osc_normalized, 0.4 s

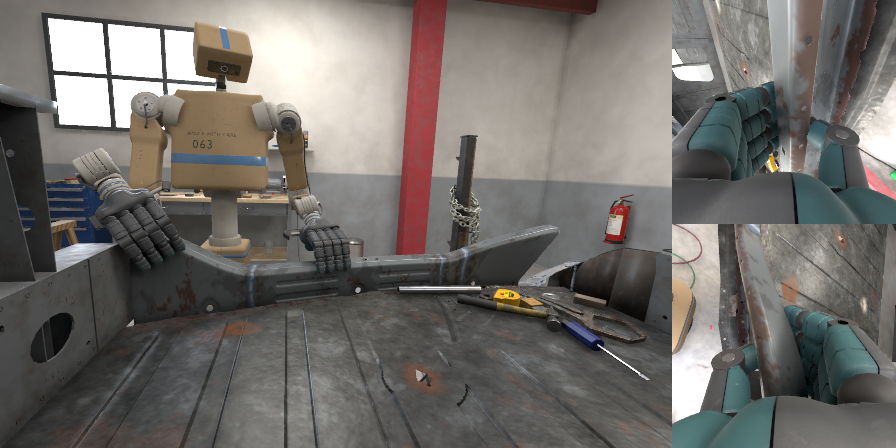R 534 -49 1001, 31 61 -73, 84 19 51, 0, tips 0 -16 178, 43 9 184, 14 9 184, -14 9 184, -43 9 184. L 411 384 923, 79 24 -57, -56 -12 -82, 4, tips 0 18 177, 43 -12 183, 14 -12 183, -14 -12 183, -43 -12 183. Camera 1314 247 1217, -97 16 -18, 15 99 4

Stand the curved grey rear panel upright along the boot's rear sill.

[-0.003, -0.007, -0.004, -0.021, -0.038, 0.028, 1.00, 0.000, -0.137, 0.061, 0.000, 0.081, 0.032, 0.000, 0.082, 0.032, 0.000, 0.074, 0.032, 0.000, 0.074, 0.032, -0.019, 0.003, -0.026, -0.018, 0.003, -0.004, 0.93, 0.000, 0.122, 0.047, 0.000, -0.067, 0.026, 0.000, -0.067, 0.026, 0.000, -0.067, 0.026, 0.000, -0.066, 0.026]
